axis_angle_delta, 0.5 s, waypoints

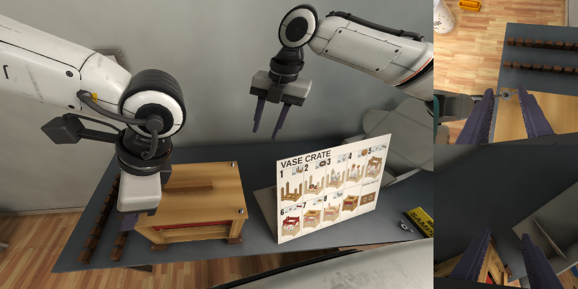R 460 -240 278, 0 0 -100, -66 -75 0, 49. L 292 139 264, -6 47 -88, 99 12 0, 38. Base. Head -12 46. Camera 149 -17 580, 68 -15 -72, -21 -98 0

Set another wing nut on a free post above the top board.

right position: 0.0 0.0 0.0
left position: 0.1 0.1 -0.7; rotation: 0.00 0.00 -1.00 7.0; gripper: 0.0
base: 0.0 0.0 0.0
